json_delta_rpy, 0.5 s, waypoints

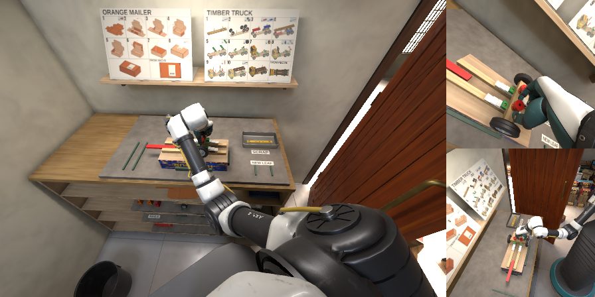R 572 -253 187, 0 0 -100, 82 -57 -1, 16, tips 14 25 124, 15 68 125, 7 43 70, -10 40 63, -22 39 57. Base. Head -33 46. Camera 60 -46 689, 59 -37 -72, -54 -84 0

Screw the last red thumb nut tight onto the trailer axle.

{"arm": {"position": {"x": 0.1, "y": -0.7, "z": 0.0}, "rotation": {"roll": -0.4, "pitch": -0.1, "yaw": 65.3}, "grip": 0.17, "thumb": {"thumb_x": 0.1, "thumb_y": -0.4, "thumb_z": 0.0}, "index": {"index_x": 0.0, "index_y": 0.6, "index_z": 0.0}, "middle": {"middle_x": -0.3, "middle_y": -0.7, "middle_z": 3.8}, "ring": {"ring_x": 0.0, "ring_y": 0.5, "ring_z": 2.5}, "little": {"little_x": 0.2, "little_y": -0.1, "little_z": 2.9}}, "base": {"forward": 0.1, "left": 0.1, "turn_left": 0.0}, "head": {"pan": 0.7, "tilt": -0.1}}
